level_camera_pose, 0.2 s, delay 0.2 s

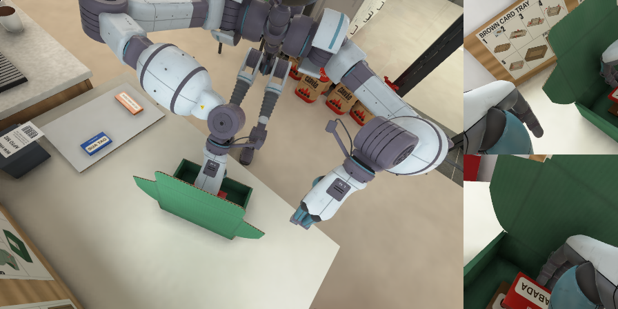R 37 664 245, 0 100 1, -37 1 -93, 52, tips 21 21 153, 29 94 154, 6 94 154. L 271 543 169, -1 100 0, 61 0 79, 19, tips 21 -31 153, 23 -86 155, 9 -54 93. Base. Camera 740, 14 85 50, 99 -16 0
R509666311500600501463501407052t500500500i500500500m500500500 L568636292499600500561500579019t500500500i500500500m500500500 B500500500

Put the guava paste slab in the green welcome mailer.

R509676311500600500463501407037t500507499i500496499m500497499 Lm500500499
